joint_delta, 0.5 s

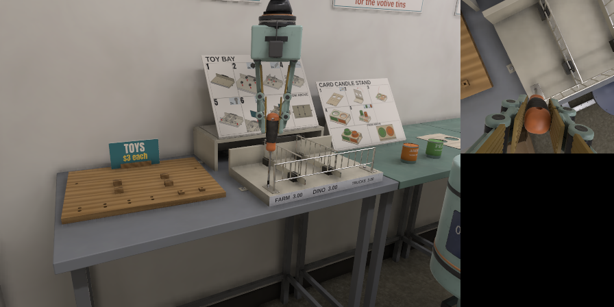R joints 35 20 121 0 39 89, 525 -339 214, 0 0 -100, -84 55 0, 31. Torso joints 126. Base. Camera 1001 392 411, -41 -86 -31, -90 43 0

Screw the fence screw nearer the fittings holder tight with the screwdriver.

R497501502500498977491
